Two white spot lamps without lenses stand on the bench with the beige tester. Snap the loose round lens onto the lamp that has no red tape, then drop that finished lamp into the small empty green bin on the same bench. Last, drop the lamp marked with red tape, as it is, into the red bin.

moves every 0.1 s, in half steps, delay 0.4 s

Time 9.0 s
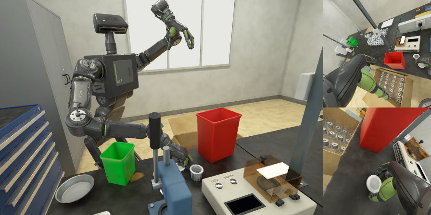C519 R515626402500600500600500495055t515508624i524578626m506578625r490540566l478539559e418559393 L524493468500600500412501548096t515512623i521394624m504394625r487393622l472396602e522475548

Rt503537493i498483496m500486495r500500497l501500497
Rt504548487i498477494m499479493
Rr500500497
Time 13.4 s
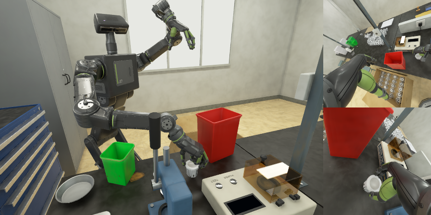C519 R524606387500600500598500479049t515511624i525575625m506575625r490543556l478542551e424547388 L524493467500600500412500548096t515512623i521394624m504394625r487393622l472396602e522475548

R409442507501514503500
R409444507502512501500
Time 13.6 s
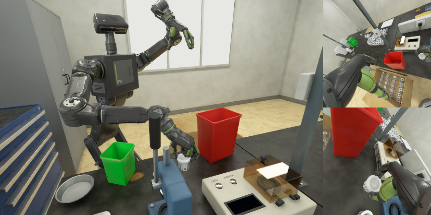C519 R514598388500600499597500475049t515511624i525575625m506575625r490543556l478542551e415543385 L523493468501600500412501548096t515512623i521394624m504394625r487393622l472396602e522475548

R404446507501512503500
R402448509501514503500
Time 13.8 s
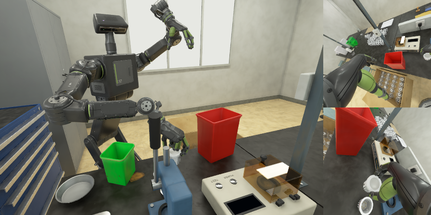C519 R504591388500600499595500469049t515511624i525575625m506575625r490543556l478542551e406539382 L524493467500600500412501548096t515512623i521394624m504394625r487393622l472396602e522475548

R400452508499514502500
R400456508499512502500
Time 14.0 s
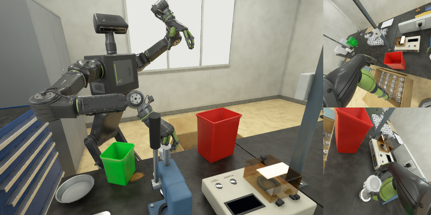C519 R495586389501600500594499465049t515511624i525575625m506575625r490543556l478542551e396535381 L524493467500600500412500548096t515512623i521394624m504394625r487393622l472396602e522475548

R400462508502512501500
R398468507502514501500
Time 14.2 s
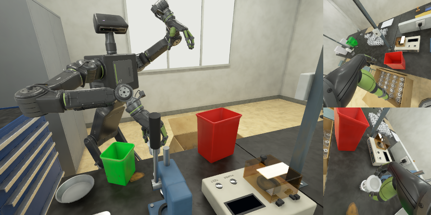C519 R484580389500600500591500460049t515511624i525575625m506575625r490543556l478542551e387530381 L524493467500600500412500548096t515512623i521394624m504394625r487393622l472396602e522475548

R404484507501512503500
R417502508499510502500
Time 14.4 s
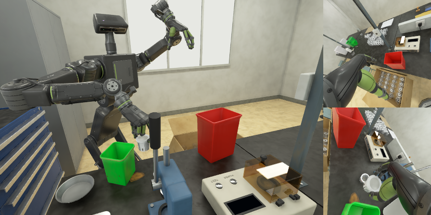C519 R473575390500600499589500455049t515511624i525575625m506575625r490543556l478542551e377524383 L524493467500600500412501548096t515512623i521394624m504394625r487393622l472396602e522476548

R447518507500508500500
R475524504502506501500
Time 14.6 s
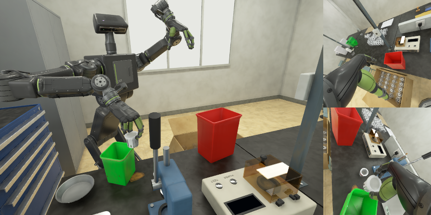C519 R462572391500600500587500451049t515511624i525575625m506575625r490543556l478542551e365516387 L524493467500600500412500548096t515512623i521394624m504394625r487393622l472396602e522476548

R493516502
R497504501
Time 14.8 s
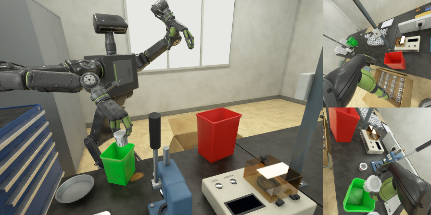C519 R453572391500600499585500447049t515511624i525575625m506575625r490543556l478542551e357509393 L524493467500600500412501548096t515512623i521394624m504394625r487393622l472396602e522476548

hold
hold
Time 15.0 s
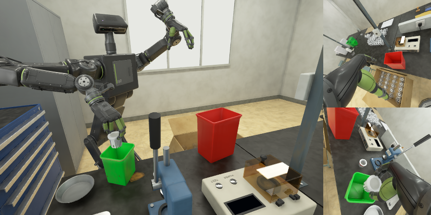C519 R449575392500600500584500445049t515511624i525575625m506575625r490543556l478542551e356507394 L524493468501600500412501548096t515512623i521394624m504394625r487393622l472396602e522476548

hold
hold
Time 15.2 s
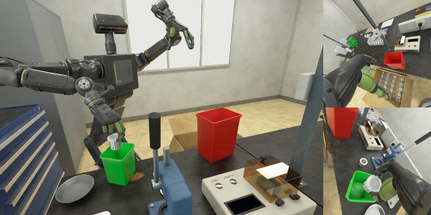C519 R449576391500600500584500445049t515511624i525575625m506575625r490543556l478542551e356507394 L524493467500600500412500548096t515512623i521394624m504394625r487393622l472396602e522476548

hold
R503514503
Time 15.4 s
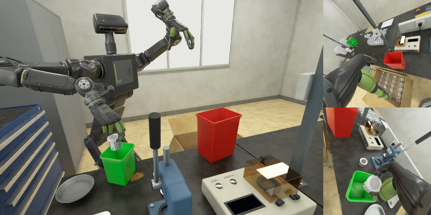C519 R449576391500600500584500445049t515511624i525575625m506575625r490543556l478542551e355507394 L524493467500600500412500548096t515512623i521394624m504394625r487393622l472396602e522476548

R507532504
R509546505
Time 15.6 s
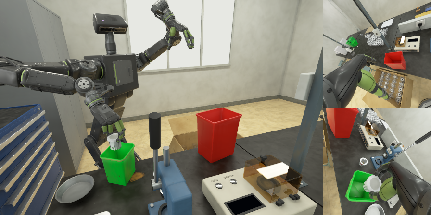C519 R449576391500600500584500445049t515511624i525575625m506575625r490543556l478542551e355507394 L524493467501600500412501548096t515512623i521394624m504394625r487393622l472396602e522476548

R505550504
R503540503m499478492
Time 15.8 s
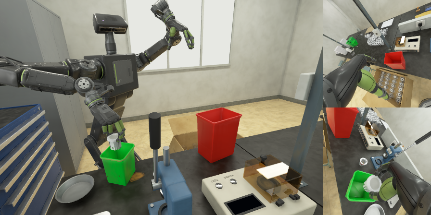C519 R449577391500600500584500445049t515511624i525575625m506575625r490543556l478542551e356508394 L524493467501600500412501548096t515512623i521394624m504394625r487393622l472396602e522476548

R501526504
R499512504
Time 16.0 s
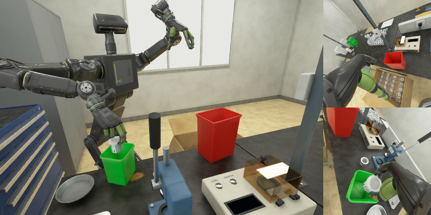C519 R451583392500600500584500445049t515511624i525575625m506575625r490543556l478542551e358510392 L524493467500600500412501548096t515512623i521394624m504394625r487393622l472396602e522476548

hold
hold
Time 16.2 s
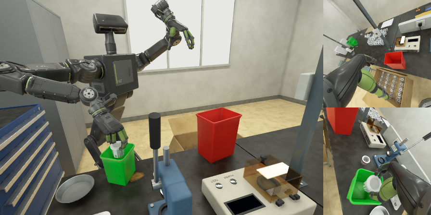C519 R451588392500600500584501445049t515511624i525575625m506575625r490543556l478542551e360512391 L524493467500600500412501548096t515512623i521394624m504394625r487393622l472396602e522476548

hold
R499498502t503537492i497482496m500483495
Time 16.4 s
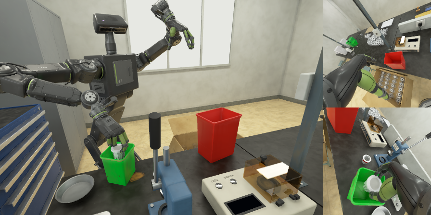C519 R451590392500600500584500445049t515511624i525575625m505575625r490543556l478542551e361513390 L524493467500600500412501548096t515512623i521394624m504394625r487393622l472396602e522476548

Rt501513499i499494499m500494499
R499496502t500499500i500501500m500501500
Rt500497500i500503500m500503500
Rt500496500i500505500m500505500
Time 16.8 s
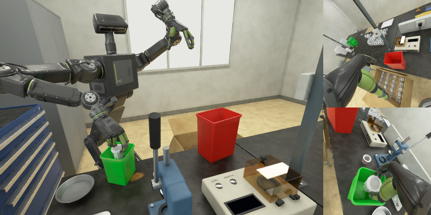C519 R451590392500600500584500445049t515511624i525575625m505575625r490543556l478542551e361513390 L524493467500600500412501548096t515512623i521394624m504394625r487393622l472396602e522476548

Rt501494500i500511500m500511500r500498503l500498504
Rt501497500i499509500m501509500r500498506l500499503
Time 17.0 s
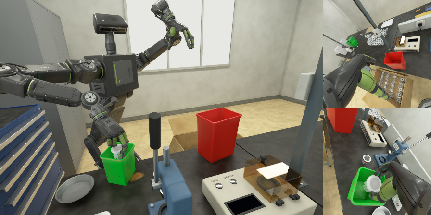C519 R451590392500600500584500445052t514509624i525576625m505576625r490543556l478542551e361513390 L524493467500600500412501548096t515512623i521394624m504394625r487393622l472396602e522476548

Rt500501500i499505500m501505500r500499504l501498506
Rt500503500r500499503
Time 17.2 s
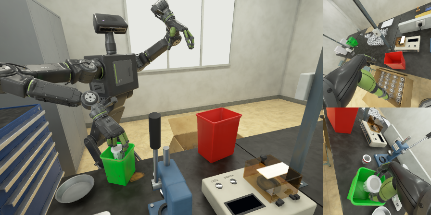C519 R451589392500600500584500445056t514507624i525578626m505578625r490543556l478542551e361513390 L524493467500600500412501548096t515512623i521394624m504394625r487393622l472396602e522476548

Rt500503500r500500502l500500503
R499492502t500502500l500500502
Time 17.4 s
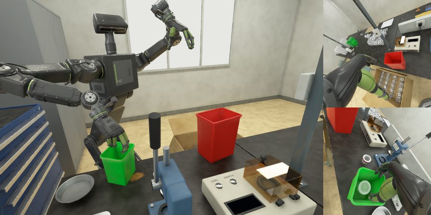C519 R451589392500600500584500445067t515504624i525586626m505585625r490541559l478540553e361513390 L524493467500600500412501548096t515512623i521394624m504394625r487393622l472396602e522476548

R504474501500498500500r500500502l500500502
R513458500500494500500r500500502l501499502
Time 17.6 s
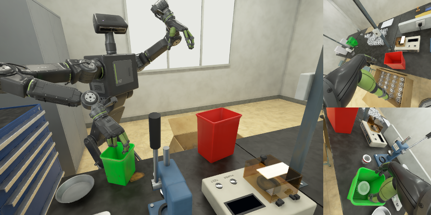C519 R451589392500600500584500445066t515505624i524587626m506586625r490541561l479540556e361513390 L524493467500600500412501548096t515512623i521394624m504394625r487393622l472396602e522476548

R542452493498492499500r500500502
R570458486498490499500r500500502
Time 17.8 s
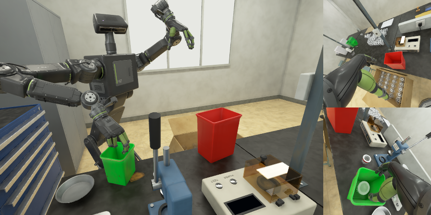C519 R451589392500600500584500445065t515507624i524586626m506586625r490541562l478540557e361512390 L524493467500600500412501548096t515512623i521394624m504394625r487393622l472396602e522476548

R588484484500488500500
R595512482500488500500
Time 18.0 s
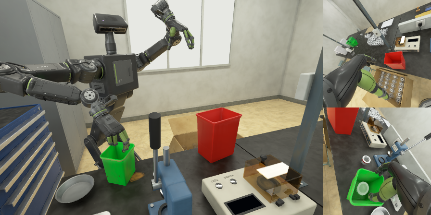C519 R452585391500600500585500447064t515507624i524586626m506586625r490541564l478539559e360512391 L524493467500600500412501548096t515512623i521394624m504394625r487393622l472396602e522476548

R592532483500490500500e583556474
R584544484500490500500e582544482
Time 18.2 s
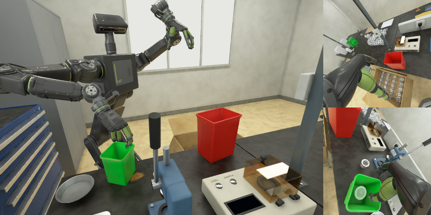C519 R460580390500600500587500450064t515507624i524586626m506586625r490541565l479539559e365516388 L524493468501600500412501548096t515512623i521394624m504394625r487393622l472396602e522476548

R577556486498488499500e573546489
R568566487499490497500
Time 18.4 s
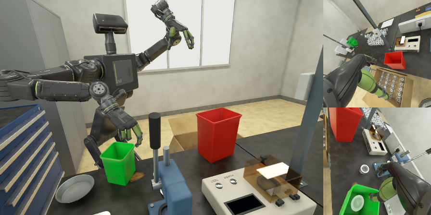C519 R471582387499600500589501454064t515507624i524586626m506586625r490541565l479539559e374523384 L524493467500600500412501548096t515512623i521394624m504394625r487393622l472396602e522476548

R552570490499492497500
R536568493498492499500
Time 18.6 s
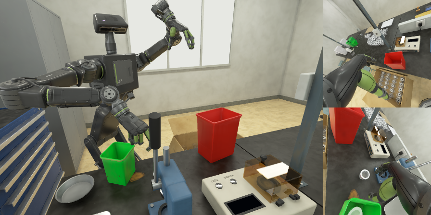C519 R480587385499600501591501458064t515507624i524586626m506586625r490541565l479539559e383528382 L524493467500600500412501548096t515512623i521394624m504394625r487393622l472396602e522475548

R518554498498494499500
R504536499499496497500
